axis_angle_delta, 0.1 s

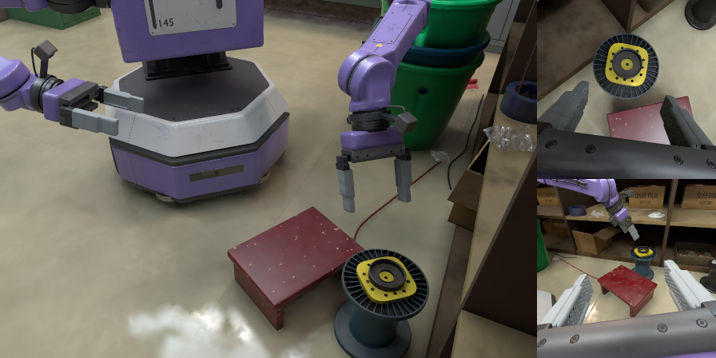R 395 -176 395, 47 86 -19, 88 -45 15, 94. L 627 213 285, 50 -3 -86, -6 -100 1, 94. Camera 1095 -136 772, -74 24 -62, 31 95 0

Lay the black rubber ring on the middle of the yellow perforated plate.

done
